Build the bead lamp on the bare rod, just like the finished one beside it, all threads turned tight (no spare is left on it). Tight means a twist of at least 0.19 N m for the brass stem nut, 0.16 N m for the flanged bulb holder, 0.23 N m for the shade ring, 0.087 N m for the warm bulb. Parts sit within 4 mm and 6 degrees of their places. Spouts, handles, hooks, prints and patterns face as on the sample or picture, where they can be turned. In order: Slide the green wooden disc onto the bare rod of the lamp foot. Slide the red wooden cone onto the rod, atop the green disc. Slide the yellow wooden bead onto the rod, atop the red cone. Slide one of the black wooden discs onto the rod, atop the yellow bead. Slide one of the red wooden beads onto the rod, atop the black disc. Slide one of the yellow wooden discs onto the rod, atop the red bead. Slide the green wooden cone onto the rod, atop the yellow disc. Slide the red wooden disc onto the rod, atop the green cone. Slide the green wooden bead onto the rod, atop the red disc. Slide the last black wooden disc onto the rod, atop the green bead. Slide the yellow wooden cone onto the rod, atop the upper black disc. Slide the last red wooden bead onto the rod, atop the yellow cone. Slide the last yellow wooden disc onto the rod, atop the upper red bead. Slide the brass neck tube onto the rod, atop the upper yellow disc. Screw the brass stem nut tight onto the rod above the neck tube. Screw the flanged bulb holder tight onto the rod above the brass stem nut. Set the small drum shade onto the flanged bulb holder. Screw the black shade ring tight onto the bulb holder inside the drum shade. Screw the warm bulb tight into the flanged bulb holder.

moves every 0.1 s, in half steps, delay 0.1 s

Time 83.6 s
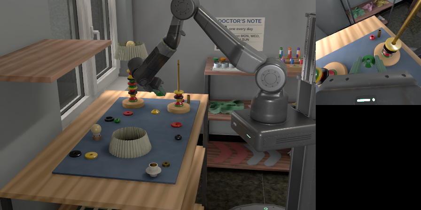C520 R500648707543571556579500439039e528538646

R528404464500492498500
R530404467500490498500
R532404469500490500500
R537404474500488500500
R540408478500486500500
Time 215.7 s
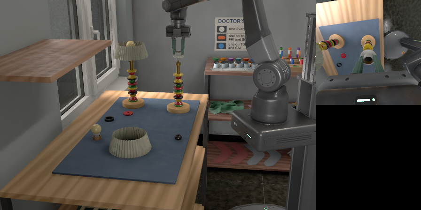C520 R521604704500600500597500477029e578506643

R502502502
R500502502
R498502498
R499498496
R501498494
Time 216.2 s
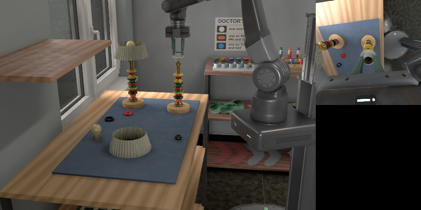C520 R520604704500600500597500477029e577506643

R501498494
R503498492
hold
R505498497
R506498499
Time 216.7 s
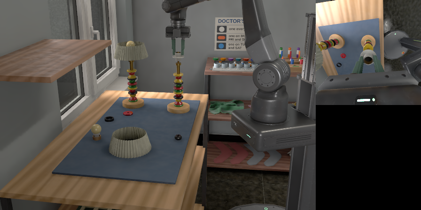C520 R521604704500600501597500477029e578506642

R504498501
R502498500
R500500500
hold
R501502496
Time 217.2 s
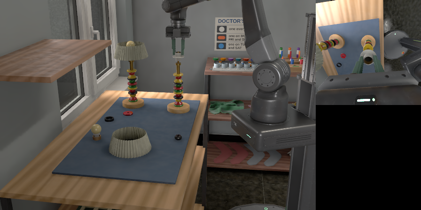C520 R520604704500600500597500477029e578506643

R501506496
R503508496
R503506496
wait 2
R503506496498544500500
R503506496498590500500
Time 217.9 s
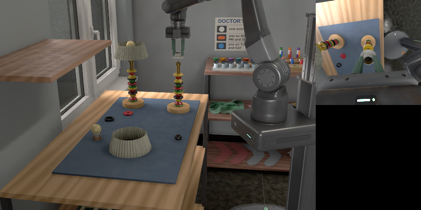C520 R520605704500600500593500464029e577506643

R503506496500606500500
R503506496500606500500
R503506496500606500500
R503506496500606500500
R503506496500608500500
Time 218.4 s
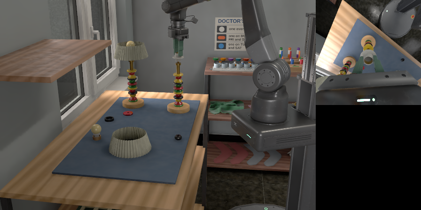C520 R520605704500600500520500402029e577506643

R502506498500608500500
R502506498500606500500
R502506498500606500500
R502506498500608500500
R502506498500608500500
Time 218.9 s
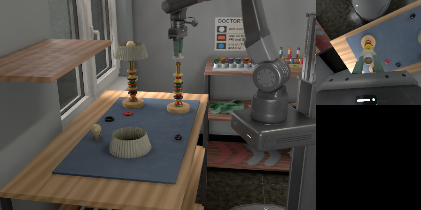C520 R520605704500600500427500431029e577506643

R502506498500606500500
R502506498500606500500
R502506498500608500500
R502506498500608500500
R504506499500606500500
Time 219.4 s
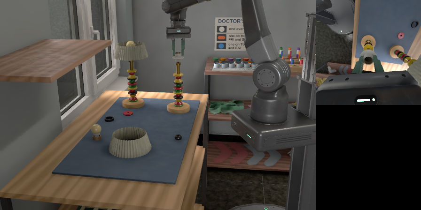C520 R520605704500600500401500515029e577506643

R504506499500606500500
R504506499500608500500
R504506499500608500500
R504506499500606498500
R505506497500606498500
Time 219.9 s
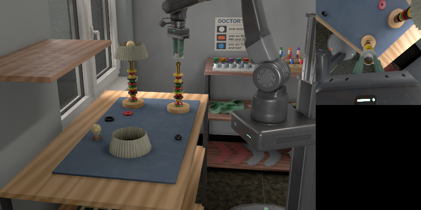C520 R520605704500600500460500592029e577506643

R505506497500608500500
R505506497500600500500
R503506496498562500500
R503506496498522500500
hold
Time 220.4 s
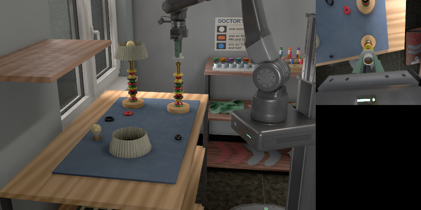C520 R520605704500600500536500593029e577506643

R505506497
hold
R505502497
R505500497500500500512
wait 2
R502500498
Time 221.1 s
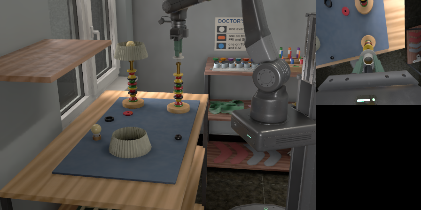C520 R521605704499600500536500593029e578506643

hold
hold
R500498498500494500500
R500500498500456500500
R500502498500414500500
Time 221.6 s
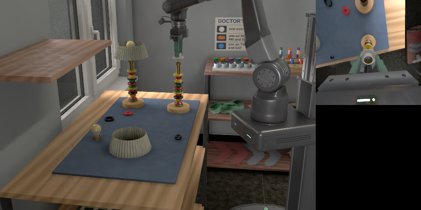C520 R521605704500600500522500597041e577506643

R502502498500394500500
R502502498500392500500
R500500498500392500500
R500500498500392500500
R502498498500392500500
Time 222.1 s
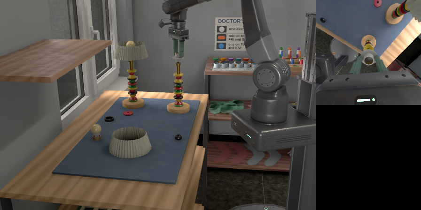C520 R520606704500600500436500577041e577506643

R502498498500392500500
R500498498500392500500
R500500498500392500500
R502500498500392500500
R502498498500392500500
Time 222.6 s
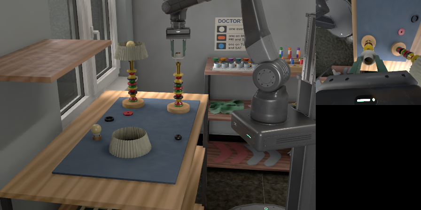C520 R521606704500600500403500474041e577506643

R500498498500392500500
R500498498500392500500
R502500498500392500500
R502500498500392500500
R503498496500392500500
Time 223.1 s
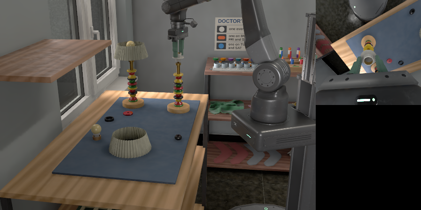C520 R521606704500600500463500407041e577506643

R501498496500392500500
R500498498500392502500
R500500500500392502500
R502498498500392500500
R502498498500392500500
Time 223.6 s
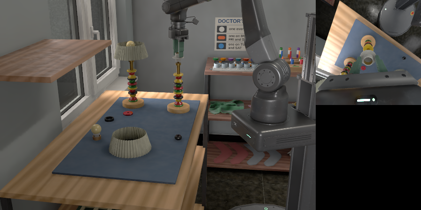C520 R521606704500600500561500421041e577506643

R500498498500392500500
R502500498502392500500
R502500498502392500500
R501498496500392500500
R500498498500392500500
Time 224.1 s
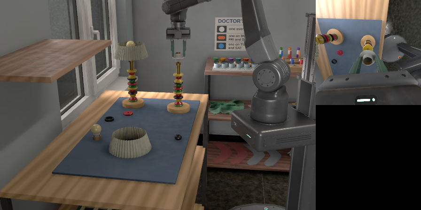C520 R521606704500600500599500512041e577506643

R500498498500400500500
R502498498500438500500
R502500498500478502500
hold
R500498498500500500482
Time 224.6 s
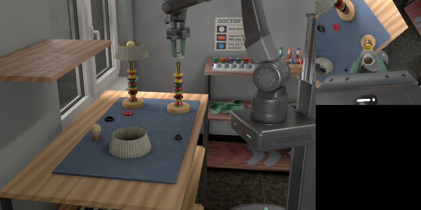C520 R521606704500600500576500565041e577506643

hold
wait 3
R502500498500500500492
hold
hold
R502500498500546500500
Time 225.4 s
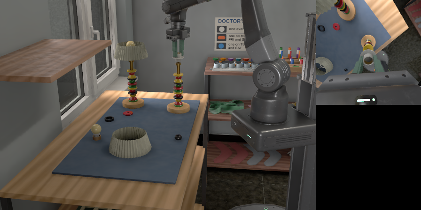C520 R520606704500600500576500565029e577506643

R502502498500592500500
R502502498500608500500
R502502498500608500500
R502502498500608500500
R502502498500608500500
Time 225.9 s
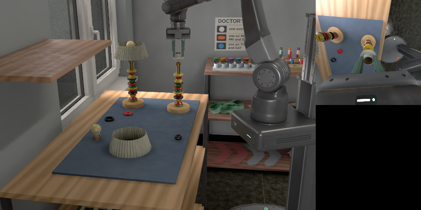C520 R520606704500600500594500465029e577506643

R502502498500608500500
R504502499500608500500
R504502499500608500500
R502502498500610500500
R502502498500610498500
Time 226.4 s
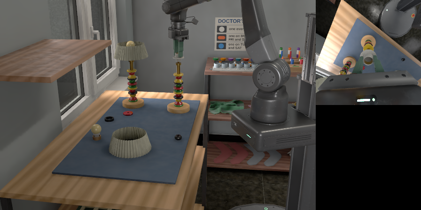C520 R520606704500600500528500404029e577506643

R502502498500608498500
R505502497500608500500
R505502497500608500500
R505502497500608500500
R503502496498608500500
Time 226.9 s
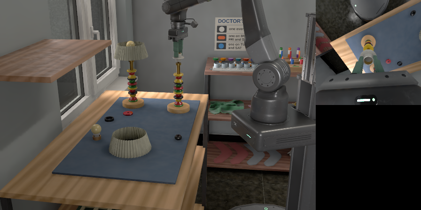C520 R520606704500600500425500434029e577506643

R503502496498608500500
R503502496500608500500
R503502496500608500500
R503502496498608500500
R503502496498608500500
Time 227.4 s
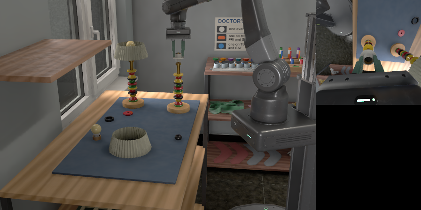C520 R520606704500600500402500521029e577506643

R503502496500608500500
R503502496500608500500
R503502496500608500500
R503502496500610500500
R503502496500610500500
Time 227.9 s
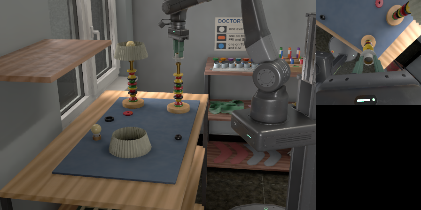C520 R521606704500600500479500598029e577506643

R503502496500608500500
R502502498500600500500
R502502498500562500500
R502502498500522500500
hold
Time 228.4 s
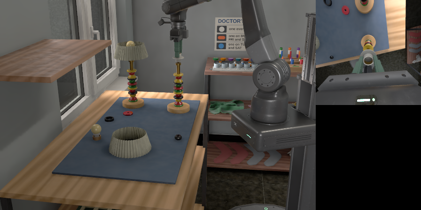C520 R521606704500600500537500593029e577506643

hold
R502502498500498500512
hold
hold
hold
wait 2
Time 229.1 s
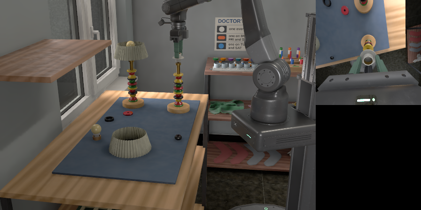C520 R521607704500600500536500593041e577506644

R501498496500492500500
R501498496500454500500
R500496498500414500500
R500496498500396500500
R500498498500392502500
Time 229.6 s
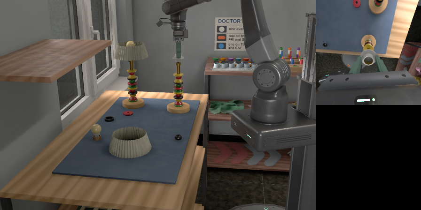C520 R520606704500600500472500596041e577506643

R502498498500392502500
R502498498500392500500
R502498498500392500500
R500500498500392500500
R500500498500392500500
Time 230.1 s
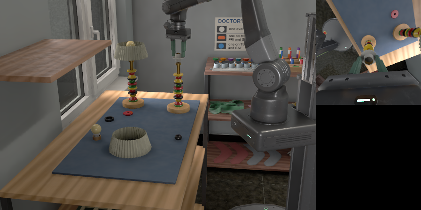C520 R521606704500600500406500535041e577506644

R500498498500392500500
R502498498500392500500
R502498498500392500500
R502500498500392500500
R500500498500392500500
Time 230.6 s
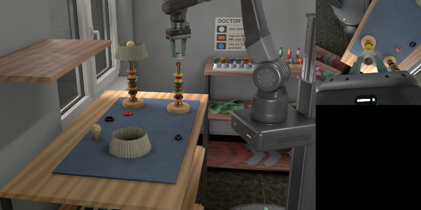C520 R521606704500600500422500438041e577506643

R500498498500392500500
R502498498500392502500
R502498498500392502500
R502498498500392500500
R500498498502392500500
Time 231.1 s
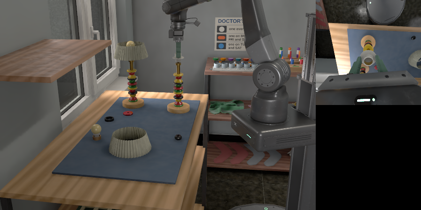C520 R521606704500600499514499401041e577506644

R500500498502394500500
R503500496500394500500
R500498498500392500500
R500498498500392500500
R502498498500392500500
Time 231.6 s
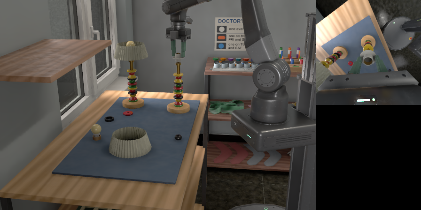C520 R521606704500600500595500470041e577506643

R502500498500392500500
R500498498500392500500
R500498498500392500500
R502498498500400502500
R502500498500438502500
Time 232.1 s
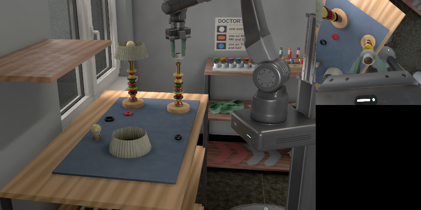C520 R521606704500600500582500557041e577506643

R502500498500478500500
hold
R500498498500500500482
hold
hold
hold
